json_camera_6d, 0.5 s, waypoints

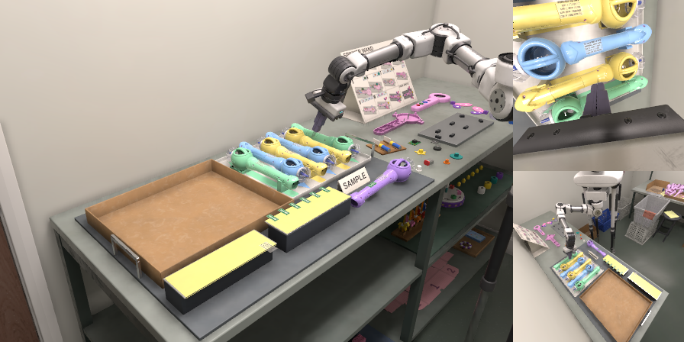R 200 -144 1469, -25 70 67, -65 -63 43, 0. Base. Camera 663, 0 -89 -46
{"arm": {"position": [0.200, -0.144, 1.469], "rotation": [-0.723, 0.326, -0.609, -0.645, -0.633, 0.427], "gripper": 0.000}, "base": [0.000, 0.000, 0.000]}

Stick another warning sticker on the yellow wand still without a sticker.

{"arm": {"position": [0.200, -0.135, 1.474], "rotation": [-0.724, 0.324, -0.609, -0.644, -0.634, 0.429], "gripper": 0.026}, "base": [0.000, 0.001, 0.000]}
